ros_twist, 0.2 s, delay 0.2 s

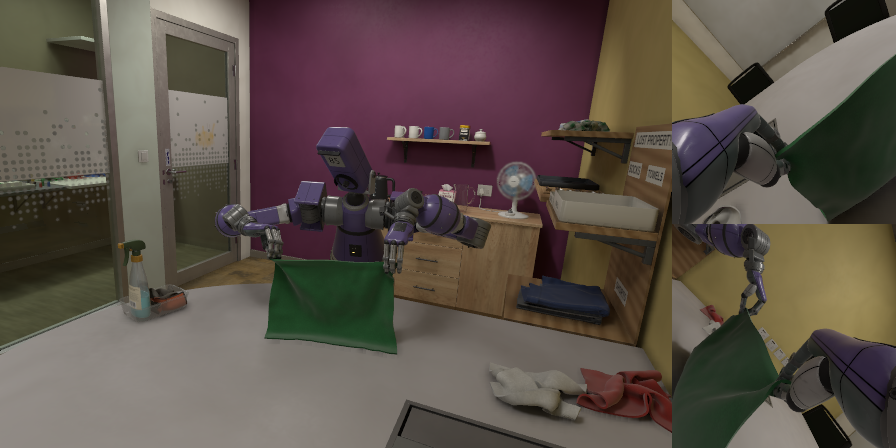R 571 -173 237, 50 45 -74, 23 75 61, 0, tips 18 46 122, 20 58 126, 3 52 124, -12 50 121. L 572 175 238, 16 -2 -99, -97 17 -16, 0, tips 14 -48 121, 21 -58 126, 4 -54 124, -12 -51 121. Base. Camera 1693 223 617, -96 -18 -22, -19 98 4

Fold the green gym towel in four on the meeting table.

right_twist: {linear: {x: -0.068, y: -0.002, z: -0.083}, angular: {x: 0.00, y: 0.03, z: 0.02}}
right_gripper: {position: 0.000}
right_thumb: {thumb_x: 0.000, thumb_y: 0.000, thumb_z: 0.000}
right_index: {index_x: 0.000, index_y: 0.000, index_z: 0.000}
right_middle: {middle_x: 0.000, middle_y: 0.000, middle_z: 0.000}
right_ring: {ring_x: 0.000, ring_y: 0.000, ring_z: 0.000}
left_twist: {linear: {x: -0.071, y: -0.004, z: -0.085}, angular: {x: 0.02, y: 0.12, z: 0.00}}
left_gripper: {position: 0.000}
left_thumb: {thumb_x: 0.000, thumb_y: 0.000, thumb_z: 0.000}
left_index: {index_x: 0.000, index_y: 0.000, index_z: 0.000}
left_middle: {middle_x: 0.000, middle_y: 0.000, middle_z: 0.000}
left_ring: {ring_x: 0.000, ring_y: 0.000, ring_z: 0.000}
cmd_vel: {linear: {x: 0.000, y: 0.000}, angular: {z: 0.00}}
